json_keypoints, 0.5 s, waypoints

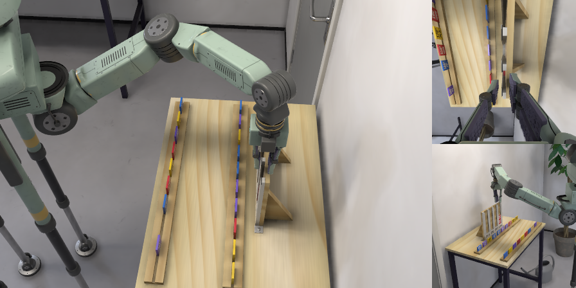R 693 -340 246, 0 0 -100, 92 -39 0, 20. Base. Camera 368 -939 1156, 20 59 -78, 95 -32 0
{"arm": {"points": [692.9, -340.0, 366.2, 674.3, -332.4, 246.2, 711.1, -348.0, 246.2]}, "base": [0.0, 0.0, 0.000]}

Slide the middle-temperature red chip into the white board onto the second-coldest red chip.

{"arm": {"points": [635.0, -332.0, 374.7, 616.5, -324.4, 254.7, 653.4, -340.0, 254.7]}, "base": [0.2, 0.2, 0.000]}
